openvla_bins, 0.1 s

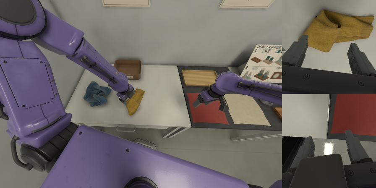R 360 60 569, 0 53 85, 97 -19 12, 64. L -81 26 640, 10 40 91, 57 -77 28, 80. Base. Head 17 58. Camera 1474, 0 -53 -85

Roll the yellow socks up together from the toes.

128 128 128 128 128 128 175 128 128 128 128 128 128 218 128 128 128 128 128
